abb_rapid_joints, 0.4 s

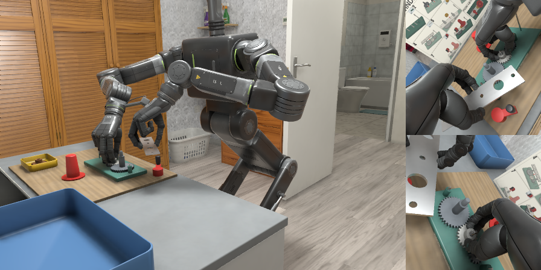R joints 79 21 -88 92 -131 57 -136, 536 31 47, 1 2 -100, 82 57 2, 15, tips 14 32 124, 23 63 125, 6 62 125, -10 42 56, -22 42 51. L joints 62 51 -56 117 55 -72 31, 486 165 111, 0 0 -100, -88 47 0, 32, tips 16 -24 124, 23 -71 125, 6 -71 125, -10 -43 56, -22 -42 51. Torso joints 229. Base. Camera 996 966 361, -65 -72 -24, -74 68 -3
T_ROB_R: MoveAbsJ [79.4,21.4,-87.7,92.1,-130.6,57.1,-135.7], vmax, fine, tool0;
T_ROB_R: g_MoveTo 15.4;
T_ROB_R: Set_thumb [14.4,32.2,123.8];
T_ROB_R: Set_index [23.4,63.0,125.1];
T_ROB_R: Set_middle [5.7,62.4,125.1];
T_ROB_R: Set_ring [-10.0,42.5,56.0];
T_ROB_R: Set_little [-21.8,42.1,50.9];
T_ROB_L: MoveAbsJ [61.9,50.8,-56.5,117.3,55.2,-72.1,30.8], vmax, fine, tool0;
T_ROB_L: g_MoveTo 32.1;
T_ROB_L: Set_thumb [15.8,-23.8,123.9];
T_ROB_L: Set_index [23.5,-71.0,125.3];
T_ROB_L: Set_middle [6.0,-70.9,124.9];
T_ROB_L: Set_ring [-9.9,-42.6,55.5];
T_ROB_L: Set_little [-21.9,-41.7,50.7];
Set_torso [229.4];
Set_base [0.0,0.0,0.0];

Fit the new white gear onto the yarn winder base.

T_ROB_R: MoveAbsJ [80.8,21.6,-87.1,93.2,-129.3,58.5,-135.7], vmax, fine, tool0;
T_ROB_R: g_MoveTo 27.9;
T_ROB_R: Set_thumb [14.3,24.3,123.8];
T_ROB_R: Set_index [23.4,70.6,125.0];
T_ROB_R: Set_middle [5.7,69.2,124.9];
T_ROB_R: Set_ring [-10.0,42.5,59.0];
T_ROB_R: Set_little [-20.8,40.1,52.9];
T_ROB_L: MoveAbsJ [61.9,50.9,-56.4,117.3,55.2,-72.2,30.8], vmax, fine, tool0;
T_ROB_L: g_MoveTo 17.6;
T_ROB_L: Set_thumb [18.7,-51.9,114.8];
T_ROB_L: Set_index [22.5,-56.5,122.0];
T_ROB_L: Set_middle [5.9,-57.6,120.6];
T_ROB_L: Set_ring [-10.0,-42.8,55.3];
T_ROB_L: Set_little [-21.4,-41.3,51.1];
Set_base [0.0,0.1,0.0];
